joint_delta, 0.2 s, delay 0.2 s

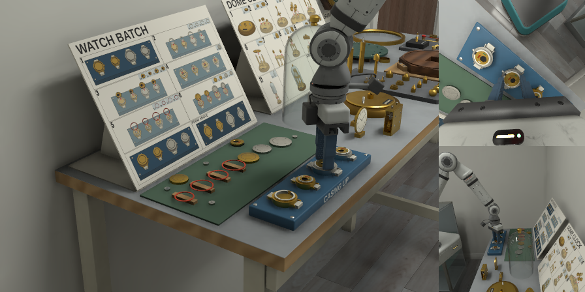R joints -36 28 122 0 30 -26, 413 259 48, -1 0 -100, -88 47 1, 34. Torso joints 530. Camera -326 1073 565, 73 -55 -41, -61 -80 -1

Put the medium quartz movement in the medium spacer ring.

R500496499500505500514
